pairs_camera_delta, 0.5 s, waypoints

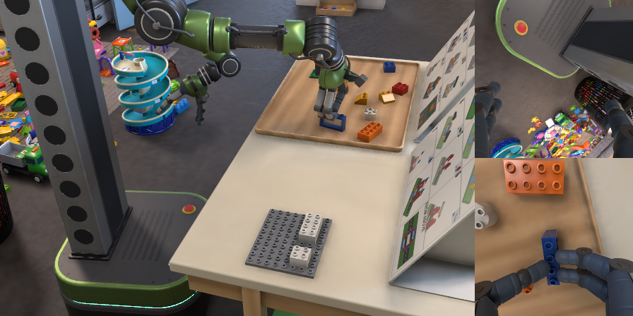R 233 -105 1365, 7 83 56, -57 49 -66, 6, tips 0 -13 129, 12 10 131, -12 10 131. L -189 -140 1824, -45 76 47, -82 -15 -54, 126, tips 0 75 145, 12 -74 147, -12 -74 147. Base. Camera 1478, -6 -83 -56

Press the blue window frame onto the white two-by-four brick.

R: position x=-32 y=+32 z=-99 rotation rx=+1.5 ry=+15.8 rz=+10.1 grip=-6 thumb thumb_x=+0 thumb_y=+9 thumb_z=-5 index index_x=+0 index_y=-7 index_z=-4 middle middle_x=+0 middle_y=-7 middle_z=-4 | L: position x=+0 y=+0 z=+0
